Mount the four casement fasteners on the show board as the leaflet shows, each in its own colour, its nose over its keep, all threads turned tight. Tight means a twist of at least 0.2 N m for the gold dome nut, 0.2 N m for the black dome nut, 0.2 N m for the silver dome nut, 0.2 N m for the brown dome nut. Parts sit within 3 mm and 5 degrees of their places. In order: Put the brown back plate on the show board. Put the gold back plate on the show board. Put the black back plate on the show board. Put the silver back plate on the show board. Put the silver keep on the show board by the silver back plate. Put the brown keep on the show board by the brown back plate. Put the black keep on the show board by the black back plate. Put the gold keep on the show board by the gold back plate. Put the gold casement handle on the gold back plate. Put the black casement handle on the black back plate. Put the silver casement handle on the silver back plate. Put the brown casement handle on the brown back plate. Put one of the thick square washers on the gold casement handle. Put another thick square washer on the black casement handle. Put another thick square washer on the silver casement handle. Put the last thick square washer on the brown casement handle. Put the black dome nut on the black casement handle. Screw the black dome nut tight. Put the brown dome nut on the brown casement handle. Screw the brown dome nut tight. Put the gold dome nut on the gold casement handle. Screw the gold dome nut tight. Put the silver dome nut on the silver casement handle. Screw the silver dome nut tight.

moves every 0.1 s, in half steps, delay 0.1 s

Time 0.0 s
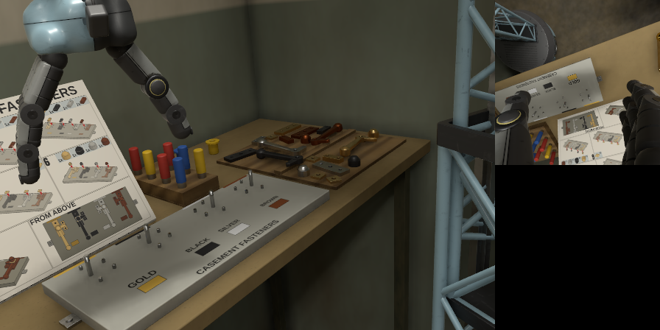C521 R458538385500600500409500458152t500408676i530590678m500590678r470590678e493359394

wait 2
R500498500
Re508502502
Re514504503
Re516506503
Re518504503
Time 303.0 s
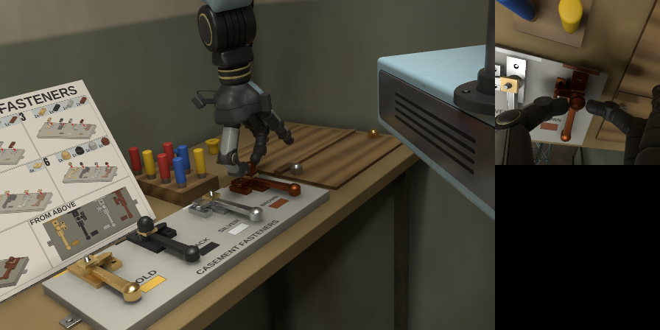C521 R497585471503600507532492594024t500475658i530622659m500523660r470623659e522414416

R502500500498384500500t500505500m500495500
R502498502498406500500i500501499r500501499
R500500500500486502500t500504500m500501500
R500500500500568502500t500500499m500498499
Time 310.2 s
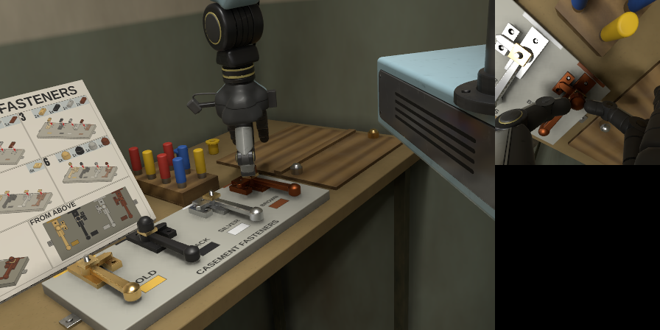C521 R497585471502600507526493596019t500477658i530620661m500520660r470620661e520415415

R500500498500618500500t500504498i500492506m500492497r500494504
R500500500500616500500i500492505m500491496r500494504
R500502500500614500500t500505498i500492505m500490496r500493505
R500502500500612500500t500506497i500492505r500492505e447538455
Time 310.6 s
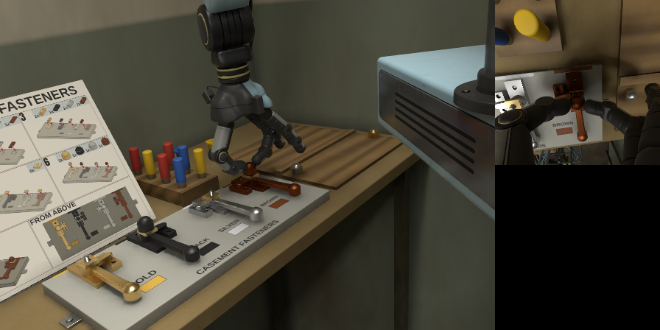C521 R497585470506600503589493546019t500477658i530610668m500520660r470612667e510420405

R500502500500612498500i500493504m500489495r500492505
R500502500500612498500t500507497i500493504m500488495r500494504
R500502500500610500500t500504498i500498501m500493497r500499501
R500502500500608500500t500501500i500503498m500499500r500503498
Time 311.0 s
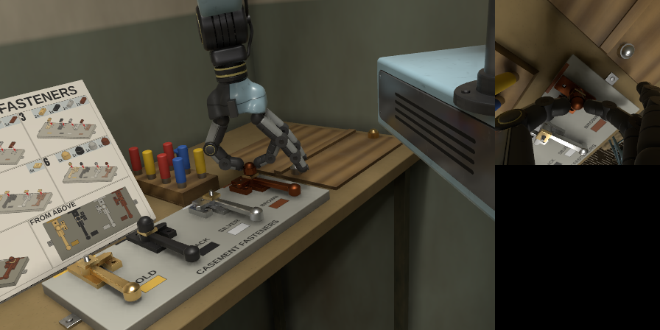C521 R497585470507600498595493469019t500477658i530601673m500520660r470604672e501427398

R500502500500582500500t500499500i500505497m500501500r500504497
R500502500500506500500r500503498
R502500498500434500500t500498500m500502500
R504500500500398500500t500498500m500502500
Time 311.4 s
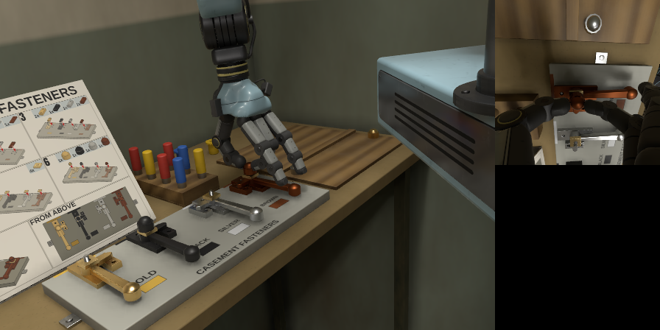C521 R497585470506600496580493441021t500476658i530605671m500521660r470608670e500428397

R502500500500392500500e529472520
R500498500500392500500
R500498500500390500500i500501499r500501499
R500498500500390500500i500510494r500508494
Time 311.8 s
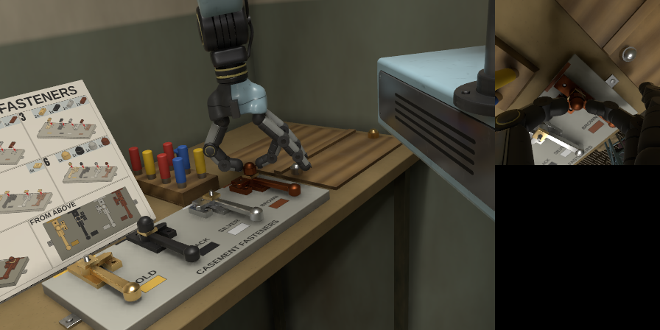C521 R497585470507600501599493513024t500475658i530606670m500522660r470608669e507422402

R502500500500390500500i500512492r500512491
R502500500500388500500i500512492r500512491
R502500500500386500500i500510493r500509493
R502500500500384502500
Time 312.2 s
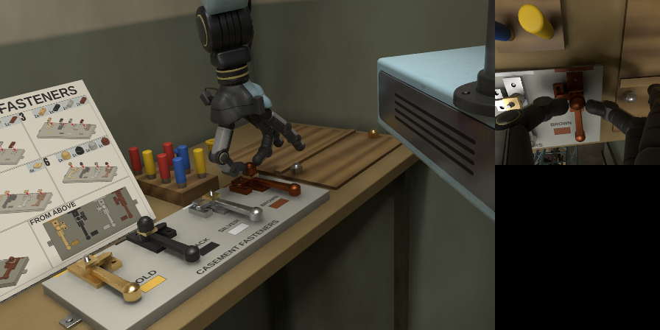C521 R497585471505600506559492580024t500475658i530619662m500522660r470620660e516417411

R500498500500384502500i500504497m500499500r500503497
R502498502500384500500t500504500m500496499
R502500500500386500500t500505500m500495500r500501499
R500500500498442500500m500495500
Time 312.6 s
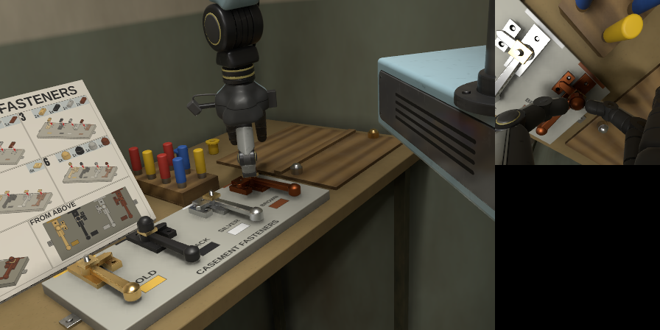C521 R497585471499600508481492598021t500476658i530624658m500520660r470624657e529413423

R500500500498530502500t500499500m500499500
R500502498500596500500t500502498i500497502m500495497r500497503
R498502498500618500500i500494505r500494505
R500500498500620500500t500503499i500493506m500494498r500493506
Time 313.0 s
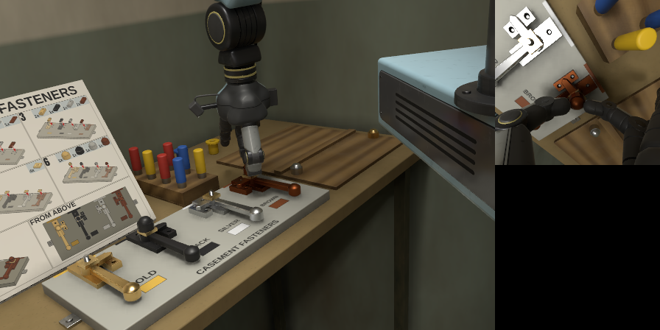C521 R497585471500600507504493600019t500477657i530622659m500520660r470623658e523414417

R500500498500620500500i500494505m500493497r500492506
R500500498500618500500t500504499i500492506r500492506
R500502498500616500500t500505498i500492505m500492496r500492506
R500502500500614500500i500492505m500491496r500492505
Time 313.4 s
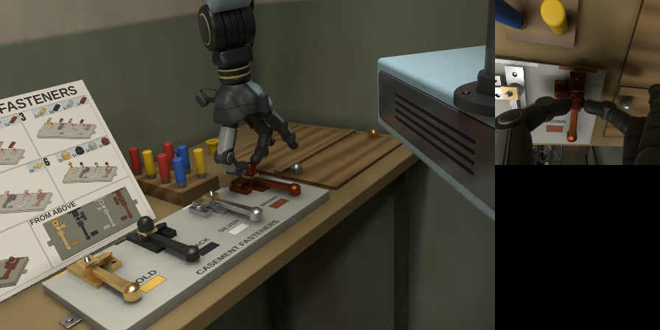C521 R497585470505600504577493564019t500477658i530614665m500520660r470614665e512419407

R500502500500612498500t500506498i500492505m500490496r500493505
R500502500500610498500t500506497i500493504m500489495r500493504
R500502500500608498500t500507497i500493504r500493504
R500502500500606500500t500504498i500497502m500492497r500498501
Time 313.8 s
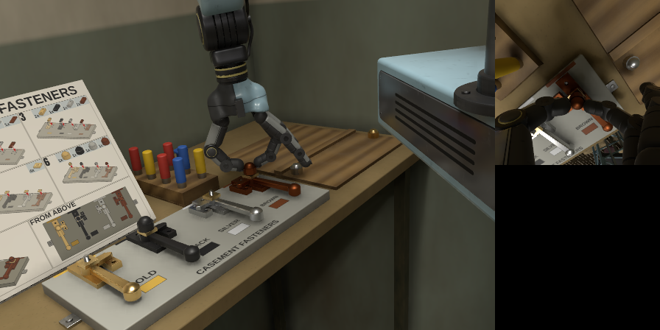C521 R497585470507600499599493490019t500477658i530604671m500519660r470605671e503426399

R500502500502606500500t500501499i500502499m500498499r500503498e464534472
R502502500502592500500t500499500i500505497m500501500r500505497
R500502500500522500500
R502500500500446500500t500499500m500502500r500502499
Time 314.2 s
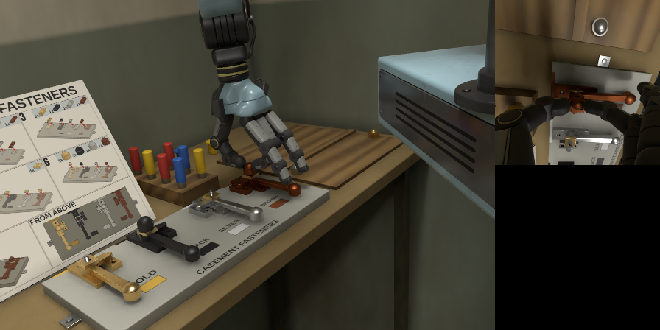C521 R497585470505600495572493431020t500477658i530606671m500520660r470606670e498430396

R504500502500402500500t500498500m500502500
R500500498500392500500m500502500
R500500498500390500500t500498500e531472522
R500498500500390500500i500502499r500502499
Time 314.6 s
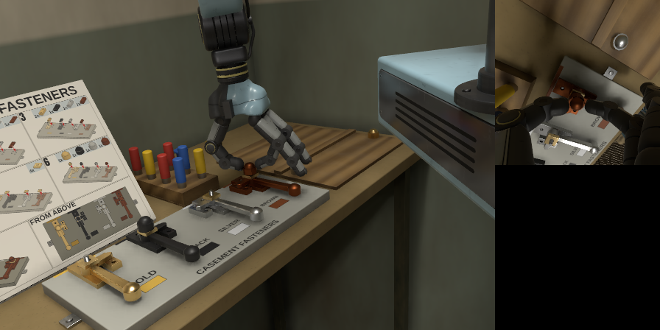C521 R497585470507600499599493490023t500475658i530607670m500522660r470608670e504424400

R502498500500390500500t500500501i500509494r500509494
R502498500500390500500t500501500i500512492r500512491
R502500500500388500500t500501500i500512491r500511491
R500500500500386500500i500509493r500508493
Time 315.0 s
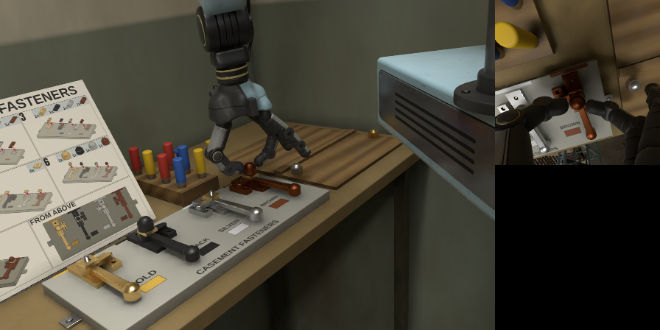C521 R497585470506600504577493563024t500475658i530617663m500522661r470617663e513418408

R500500500500384500500r500505496
R502500500500384500500
R502498500500384502500t500503500i500501499m500496500r500502499
R502498500500384500500t500505500i500501499m500494500
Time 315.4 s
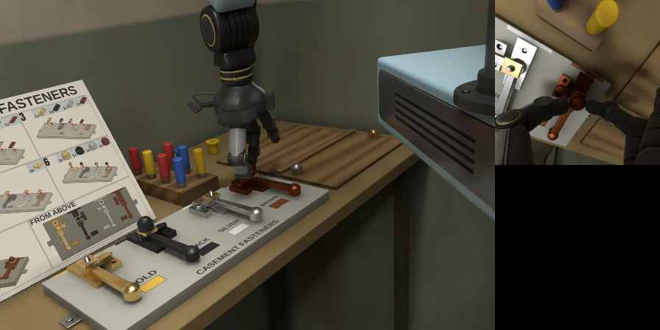C521 R497585471501600507505492600024t500475658i530624658m500522661r470624657e524414419

R502498500500406500500
R500500500498450500500t500500499m500498499
R500502500498486502500t500502498i500497503m500495497r500498502
Ri500493506r500496504
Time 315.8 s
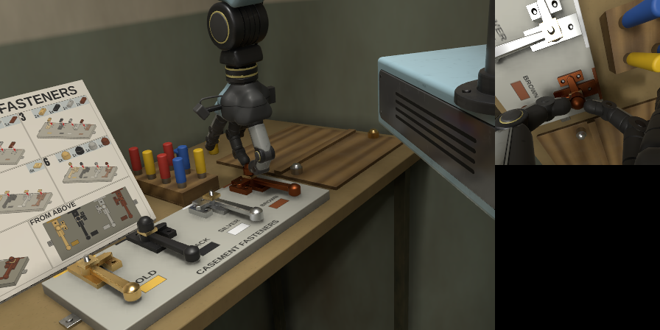C521 R497585471497600507453493588018t500478658i530625657m500520661r470625657e532412425

Rt500503499m500494498r500495505
R500502498500522500500i500495504m500493497r500494505
R500502498500564500500t500504498i500493505r500493505
R500502498500602500500i500492506m500492496r500494504
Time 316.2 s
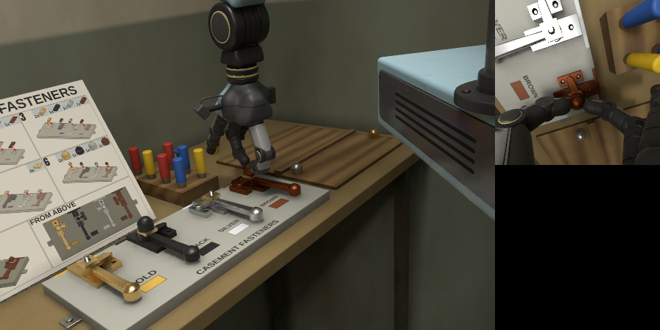C521 R497585471497600507463493592018t500478658i530618663m500519660r470617664e529413423

R500502498500618500500t500505498i500492505m500491496r500497502
R500502498500620500500i500493505m500490496
R500502498500618500500t500506497i500493504m500489495r500503498
R500502500500618498500i500493504r500502498
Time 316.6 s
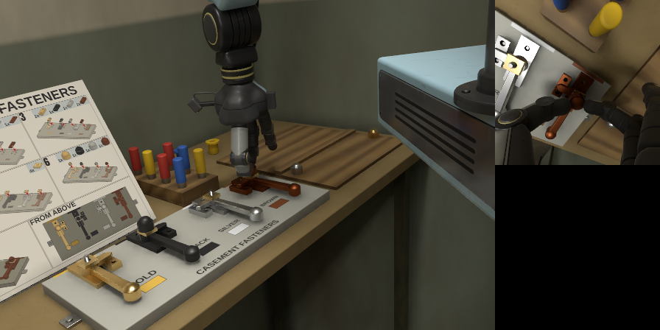C521 R497585471502600506541493591018t500478658i530608670m500519660r470608670e517416412

R500502500500616498500t500507497m500488494r500502499
R500502500500614500500i500494503r500501499
R500502500500612500500i500494503r500502499
R500502500500612500500
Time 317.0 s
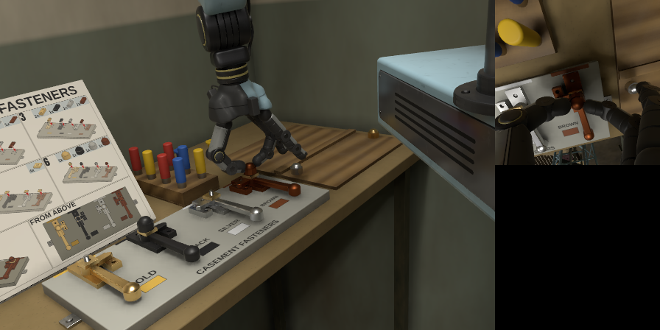C521 R497585470506600502594493533018t500478658i530600674m500519660r470606671e507423403

R500502498502610498500i500496502r500502499
R500500498502608498500t500505498m500491496
R502502498500608500500t500502499i500501500m500497499r500499501
R502502500500602500500t500499500i500502499m500501500e471532478
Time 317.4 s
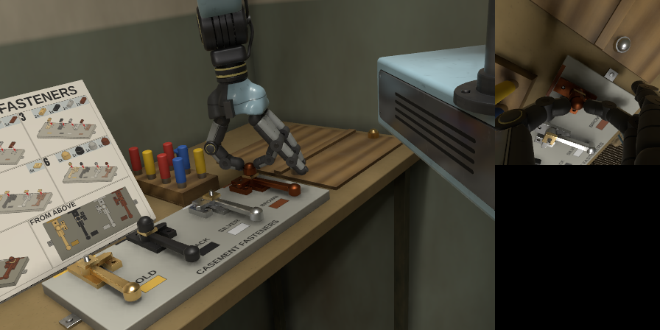C521 R497585470507600497590493458018t500478658i530596676m500519660r470607671e499429397

R502502500500540500500
R500500498500458500500t500499500m500502500
R500500498500406500500t500499500m500502500
R502500500500394500500t500498500m500502500
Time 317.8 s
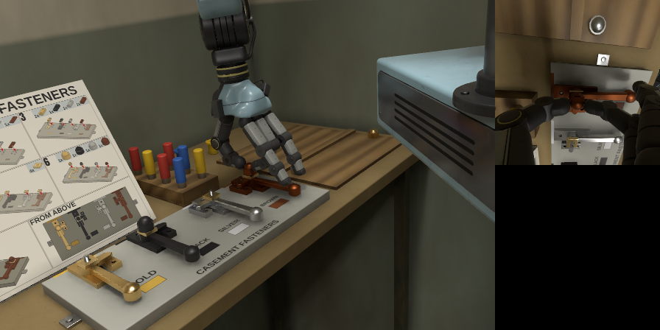C521 R497585470506600496586493450021t500476658i530598675m500520660r470607671e500428397

R500500498500394500500t500498500e529472522
R500498500500394500500t500498500m500501500
R502498500500392500500t500499500i500510494m500501500r500507495
R502498500500392500500t500501500i500516490r500510493
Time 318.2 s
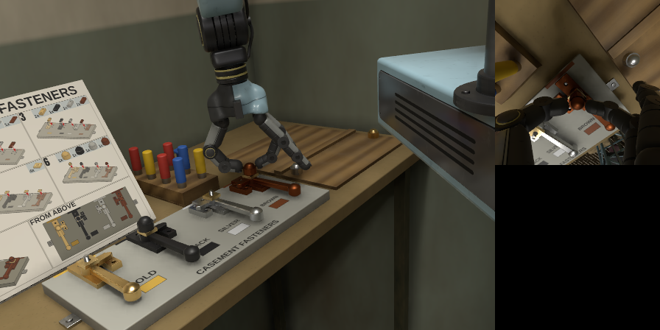C521 R497585470507600502597493523024t500475658i530599675m500522660r470607671e507422403

R502500500500390500500t500501500i500516490r500513490
R500500500500386500500i500514491
R502500500500384500500i500511492r500507494
R502498500500384500500i500507494r500505496
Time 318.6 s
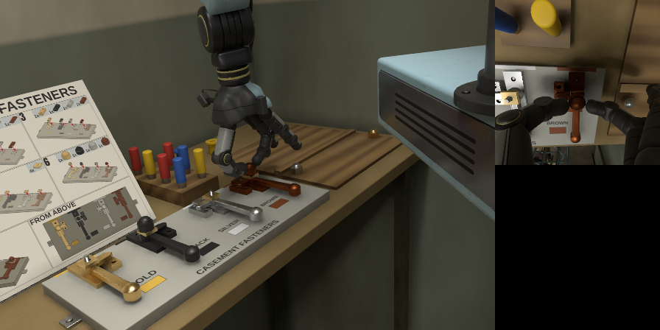C521 R497585470504600506551493586024t500475657i530619662m500523660r470620661e517416412

R500498500500384500500t500502501i500504496m500497500
R500500500498384500500t500505501m500495500r500502498
R502500500498406500500t500505500m500495500
R502500500500486502500t500501500m500500499
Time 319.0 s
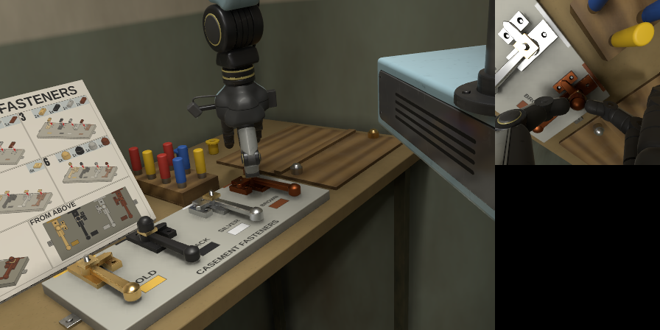C521 R497585471499600507471493596019t500478658i530620661m500520660r470623659e529413423

R500500500500568502500t500501498i500503497m500496497r500501499
R498502498500612500500t500502498i500501499m500495497r500499501
R500502500500620500500i500499501m500493497r500497503
R502500500500620500500t500503498i500498502r500496503
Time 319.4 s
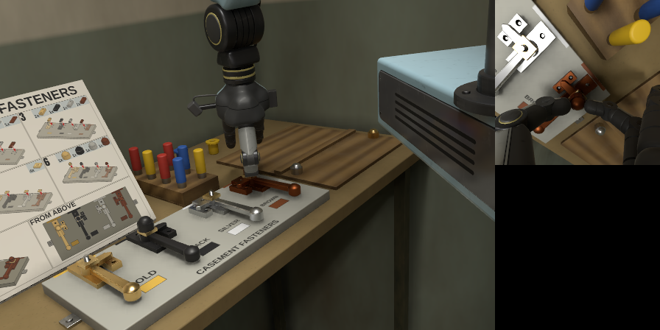C521 R497585471501600507515493599019t500478657i530619662m500520660r470621660e520415415

R500500500500618500500t500504498i500497502m500493497r500495504
R500500500500614500500t500505498i500496503m500492497r500495504
R500500500500612500500i500496503r500493505
R500500500500610500500t500506498i500494504m500490496
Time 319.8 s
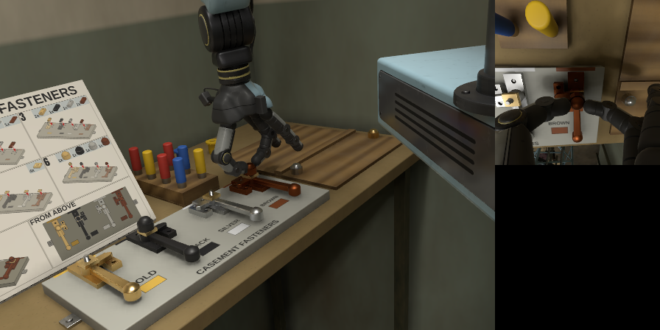C521 R497585470505600503583494555018t500477658i530615665m500519660r470615665e509420405

R500502500500610498500t500507497i500494504m500489495r500495503
R500502500500608498500t500508497i500494504r500494504
R500502500500608498500t500507497i500494503r500494504e458538465
R500502500502606500500t500503499i500499501m500495498r500499501
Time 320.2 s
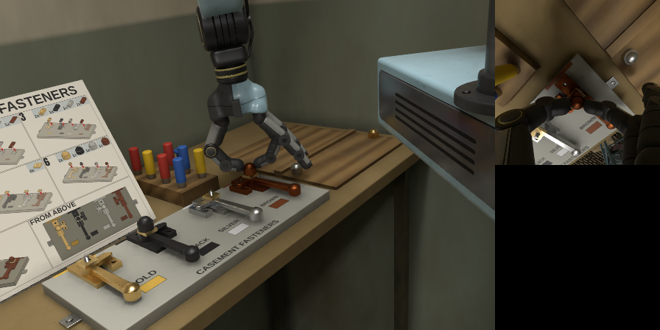C521 R497585470507600498598493481018t500478658i530608670m500519660r470608670e501428398

R502502500502606500500t500499500i500504498m500499500r500504497
R502502500500560500500m500501500r500504497
R502502500500480500500t500499500
R502500500500418500500t500498500i500501499m500502500e517482513
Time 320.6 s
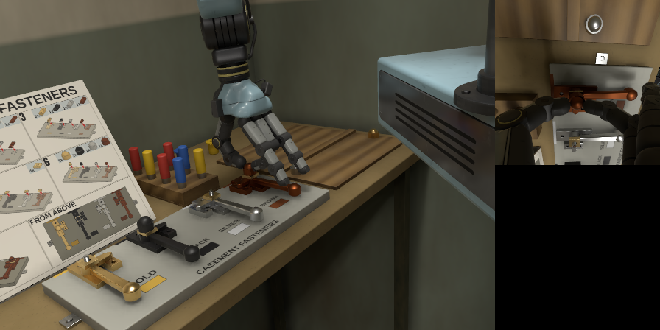C521 R497585470505600495574493433019t500477658i530611668m500520660r470609669e498431395

R502500500500394500500t500497500i500501499m500503500
R500500498500392498500i500503498m500502500
R500500500500392498500t500499500r500502499
R502498500500394500500i500505496r500508494
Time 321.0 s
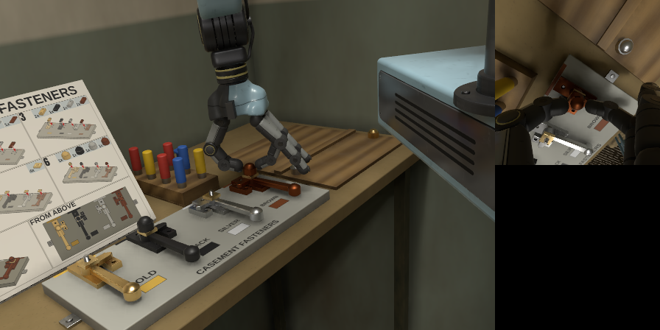C521 R497585470507600500600493499024t500474658i530610669m500522660r470610668e503425400

R502500500500392500500t500501500i500505496r500511492
R502498500500390500500i500506496r500510492
R500498500500390500500r500507494
R500500500500390500500i500511491
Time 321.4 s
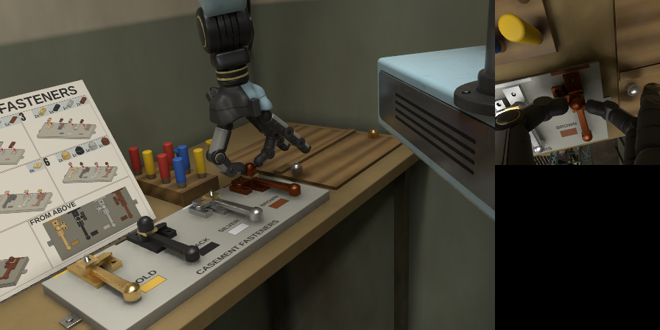C521 R497585471506600505572492569024t500475658i530615666m500522660r470621660e513418408

R502500500498388500500r500505496
R502500500498386500500i500506494m500499500r500504496
R502498502500384502500t500504500m500495500
R502500500500388502500t500505500
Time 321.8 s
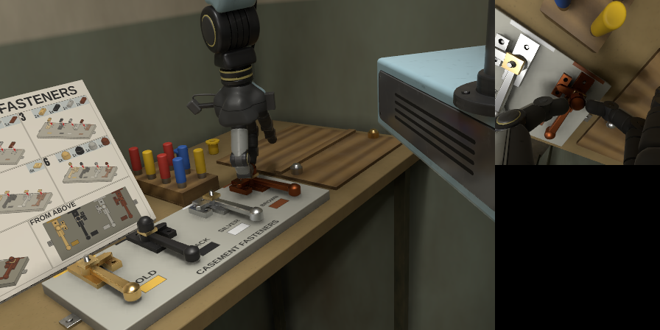C521 R497585471501600507499493600023t500475658i530622659m500522660r470624658e525414419

R500498500500450502500m500499500
R500500498498540500500t500501499i500504496m500497498r500500501
R498502498498600500500t500501498i500502498m500495497r500495504
R498502500500618500500t500502498i500501500m500493497r500493506
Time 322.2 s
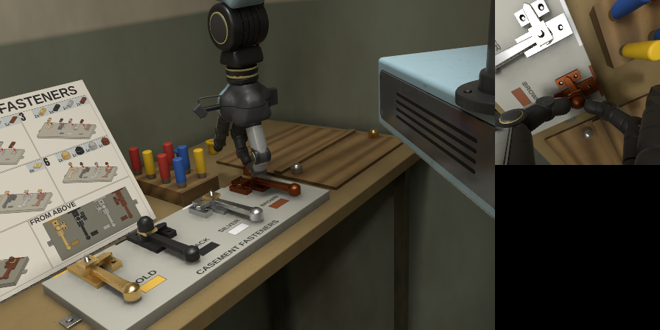C521 R497585471499600507485493599019t500478658i530619662m500520660r470625657e525414419

R502502500500620500500t500503499i500499501m500492497
R502502498500620500500t500504499i500498502m500492497r500499501
R498502500500618500500t500505498i500496503r500499500
R498502500500614498500i500496503m500491496r500499500
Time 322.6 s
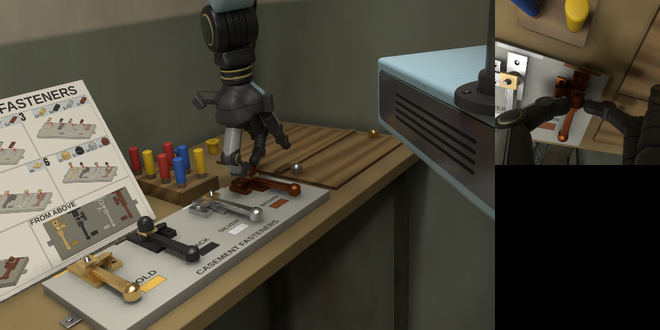C521 R498585470504600505564494577018t500477658i530617663m500519660r470615666e513418408

R498502500502612498500t500506498i500495503m500490496r500498501e441538446
R498502500502608498500t500506497i500494504m500490495r500492505
R500500502502608500500t500507497i500493505m500489495
R500502502500606500500i500492505m500488494r500492505
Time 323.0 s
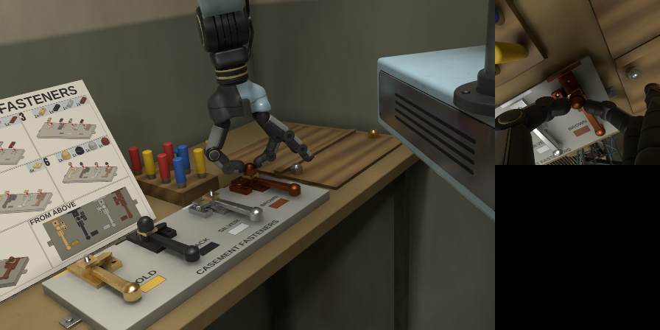C521 R497585470507600501599493509018t500478658i530611668m500519660r470609669e503425399

R500502502500606500500t500505498i500496502m500492496r500497502e462538472
R502502502500606500500t500501499i500502498m500498499r500503498
R502502502500600500500t500499500i500506496m500501500r500505497e464540470
R502502500500566500500
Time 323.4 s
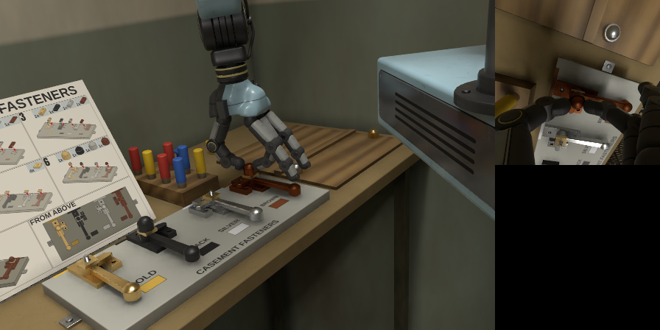C521 R497585470505600495579493439018t500477658i530607670m500519660r470607670e496432394

Rt500499500m500502500
Rt500498500m500502500
Rt500498500m500502500
Rt500498500
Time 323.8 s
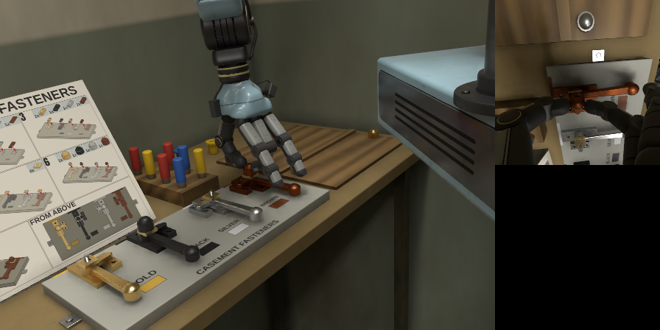C521 R497585470504600495565493425022t500476658i530610668m500521660r470609669e495434392

Rt500498500
R502498500500478500500t500499500i500502499m500501500r500502498e515484515
R500498502500438500500t500501500i500508494r500508494e530466530
R500498502500406500500i500510492r500511492
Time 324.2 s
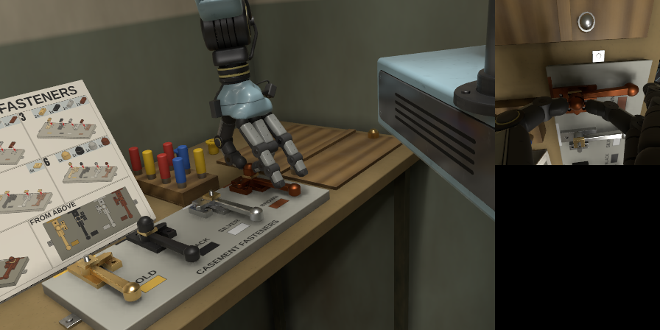C521 R497585470505600495573493432025t500474658i530612667m500522660r470610668e498431395

R500500500500394500500i500510492r500511492
R500500498500394500500r500507494
R502498500500392500500i500504497r500504496
R502498500500390500500i500502498
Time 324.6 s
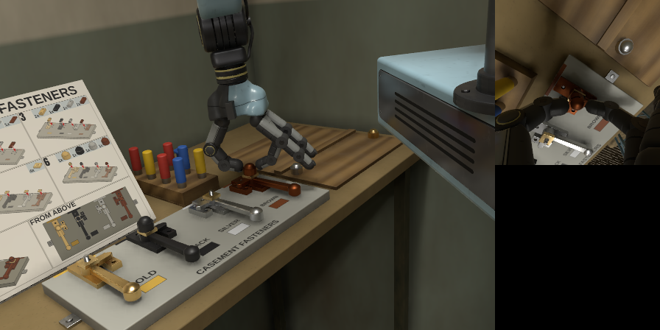C521 R497585470507600500600493499024t500475657i530623658m500523660r470622659e505424401

R500500500500390500500
R502500500500390500500r500501499
R502500500500388500500
R502498500500384500500
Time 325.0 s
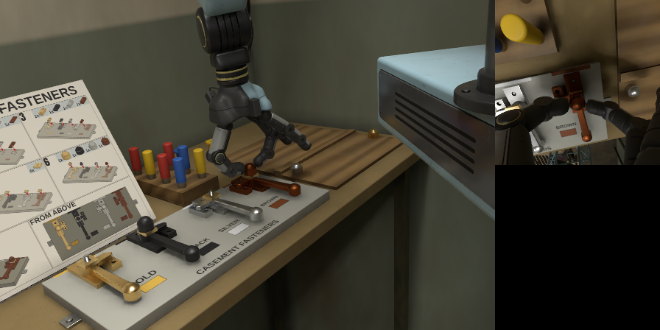C521 R497585471506600505571493571024t500475657i530624657m500523660r470624657e514418410

R500498498500384500500
R500500500500384502500t500501501m500498500
R502500500498384502500t500505501m500495500
R504500500498394500500t500505500m500495500
